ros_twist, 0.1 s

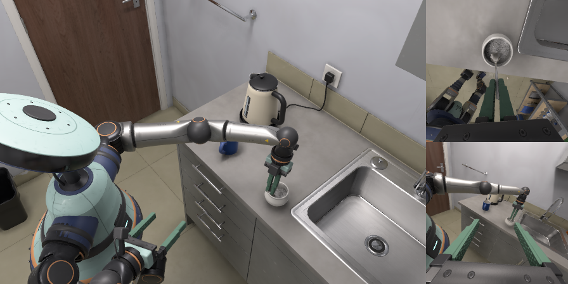R 304 -82 344, 35 89 -31, 93 -30 19, 80. L 591 204 121, -11 -17 -98, 86 -51 -1, 7. Camera 478 -547 1167, -8 67 -74, 99 10 -1

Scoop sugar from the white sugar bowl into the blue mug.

right_twist: {linear: {x: 0.000, y: 0.000, z: 0.000}, angular: {x: 0.00, y: 0.00, z: 0.00}}
right_gripper: {position: 0.080}
left_twist: {linear: {x: 0.009, y: 0.013, z: -0.042}, angular: {x: 0.12, y: 0.04, z: -0.02}}
left_gripper: {position: 0.000}
